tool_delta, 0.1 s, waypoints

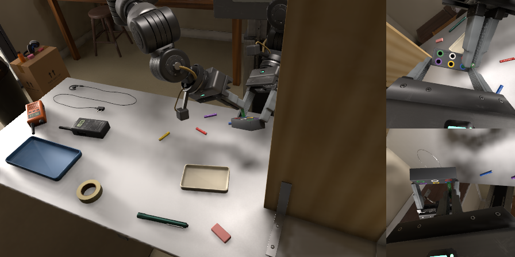R 65 465 571, 73 68 10, -60 56 57, 7. L 98 478 539, -46 58 -67, -43 52 74, 89. Camera 608, -7 68 73, 99 11 0

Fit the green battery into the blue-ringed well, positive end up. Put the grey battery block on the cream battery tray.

R502496501493501511493 L500499499500499499484
